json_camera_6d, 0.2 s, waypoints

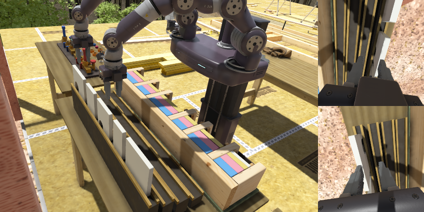R -384 -236 1183, -10 83 55, 84 -23 49, 36. L -185 -48 935, -10 83 54, -84 23 -50, 36. Base. Camera 841, 10 -83 -55
{"right": {"position": [-0.384, -0.236, 1.183], "rotation": [-0.535, -0.512, 0.672, 0.839, -0.230, 0.493], "gripper": 0.036}, "left": {"position": [-0.185, -0.048, 0.935], "rotation": [0.539, 0.506, -0.673, -0.836, 0.225, -0.500], "gripper": 0.036}, "base": [0.000, 0.000, 0.000]}

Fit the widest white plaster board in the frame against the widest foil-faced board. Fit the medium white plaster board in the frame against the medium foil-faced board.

{"right": {"position": [-0.382, -0.236, 1.181], "rotation": [-0.535, -0.513, 0.671, 0.839, -0.230, 0.493], "gripper": 0.036}, "left": {"position": [-0.182, -0.047, 0.934], "rotation": [0.539, 0.507, -0.672, -0.836, 0.225, -0.500], "gripper": 0.036}, "base": [0.012, -0.019, 0.000]}
